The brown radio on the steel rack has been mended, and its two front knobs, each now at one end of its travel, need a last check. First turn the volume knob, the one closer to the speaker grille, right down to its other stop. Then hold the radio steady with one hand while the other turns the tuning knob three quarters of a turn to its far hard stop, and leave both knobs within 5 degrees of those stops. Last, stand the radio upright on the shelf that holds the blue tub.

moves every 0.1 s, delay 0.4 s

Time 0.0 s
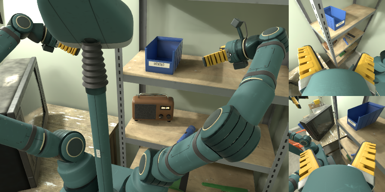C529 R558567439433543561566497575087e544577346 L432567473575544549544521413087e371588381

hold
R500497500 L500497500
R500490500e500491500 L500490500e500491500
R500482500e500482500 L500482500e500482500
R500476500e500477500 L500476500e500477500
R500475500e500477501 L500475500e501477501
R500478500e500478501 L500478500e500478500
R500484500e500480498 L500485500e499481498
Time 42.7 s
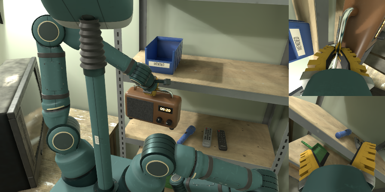C529 R544710471511511599575433499087e600661384 L512613481534567567470575441007e421546437

L514445488500510499500
L517446489500510499500
L520449491500510499500
L525450492500510499500
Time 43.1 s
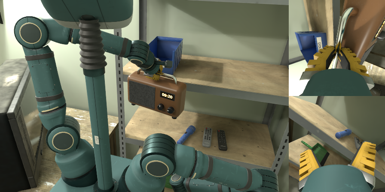C529 R544710471511511599575433499087e600661384 L515593475542567562462574445007e412546433

L530454496500509500500
L536456499500509499500
L542464504500508499500
L546471508500506499500
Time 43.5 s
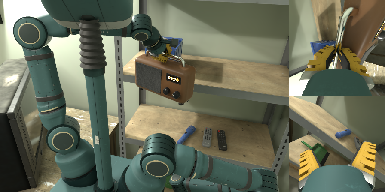C529 R544710471512511599575433499087e600661384 L525570471551567554454574451007e415546434

L548482514500503499500e551505509
L548490519
L547497524501499499500
L544503529501497499500
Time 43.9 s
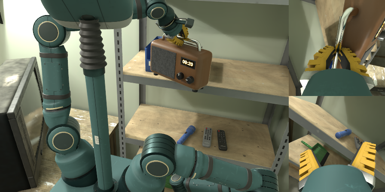C529 R544710471512511599575433499087e600661384 L541558472556568548449574456007e432546438

L541509534501494499500
L536513537500492498500
L529515541501490499500
L523515543501488499500
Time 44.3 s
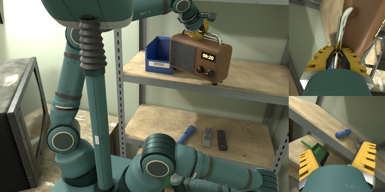C529 R544710471512511599575433499087e600661384 L561558482555568549449574456007e455552443

L514513539501488499500
L507510531500490499500
L501506517500494499500
L498505505
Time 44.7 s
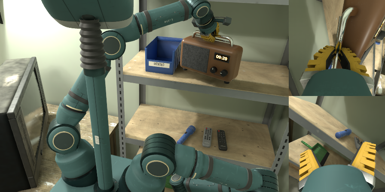C529 R545710471512511599575433499087e600661384 L574565499548567556456574449007e476564448

L498504498
L498505498
L500505500
L501503503
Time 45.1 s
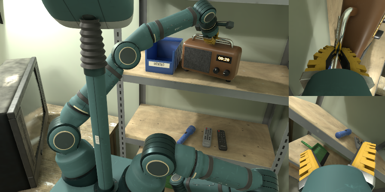C529 R545710471512511599575433499087e600661384 L577571508543567560462574445007e482570451

hold
hold
hold
L500501500501500500513
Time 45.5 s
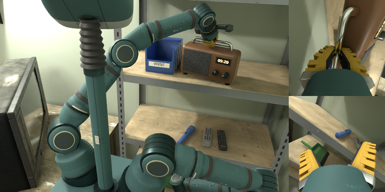C529 R545710471511511599575433499087e600661384 L577573508543567560462574445007e481569452

L500500500
L500499500
hold
L500501500
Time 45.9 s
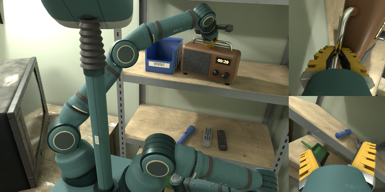C529 R544710471512511599575433499087e600661384 L577573508543567561462575445007e481569452

L498498498
L495493493
R500499500 L491488488499500500540e493490490
L487488480500500500540e484483487
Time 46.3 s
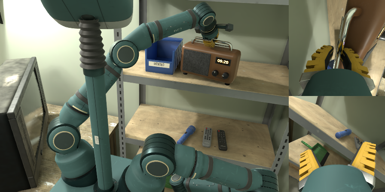C529 R544710471512511599575433499087e600661384 L577572508543566561462575446020e482570452

L486490474500500500540e478479485
L496493467500500500540
L509497463500500500540
L516501465500500501525
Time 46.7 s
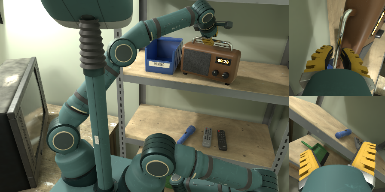C529 R544710471511511599575433499087e600661384 L574568503543566561462575446021e478565448

L514501473
L506500486
hold
L500500500
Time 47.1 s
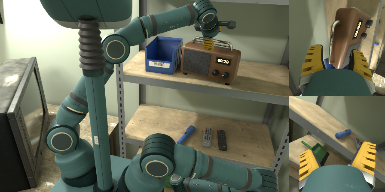C529 R545710471511511599575433499087e600661384 L576566488543566561462575446062e476562442

hold
hold
hold
hold
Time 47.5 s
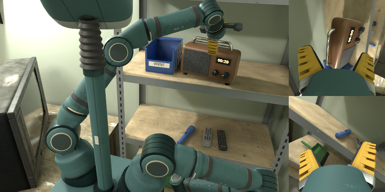C529 R544710471512511599575433499087e600661384 L577566485543567561462575446087e478563440

hold
hold
hold
hold
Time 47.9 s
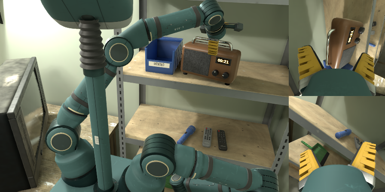C529 R544710471512511599575433499087e600661384 L577566485543567561462575446087e478563440

hold
hold
hold
hold
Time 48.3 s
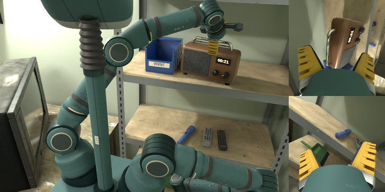C529 R544710471512511599575433499087e600661384 L577566485543567561462575446087e478563440

hold
hold
hold
hold
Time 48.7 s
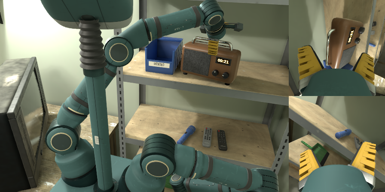C529 R545710471512511599575433499087e600661384 L577566485543567561461575446087e478563440

done
